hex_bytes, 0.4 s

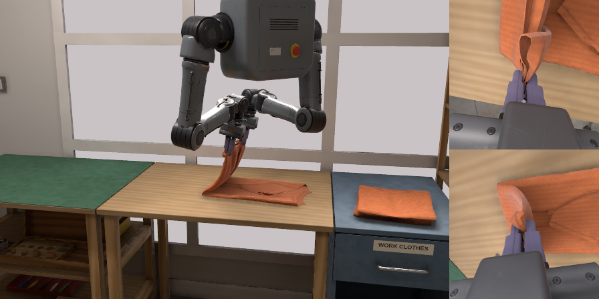R 79 484 2095, -18 98 6, 93 19 -33, 8. L 15 485 1910, -18 98 6, 93 19 -32, 8. Base. Camera 1478, 0 24 97, 100 0 0

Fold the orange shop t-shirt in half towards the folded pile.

7FA7C0698800800800EF47FA7BF69B800800800EEB7FD7FD800
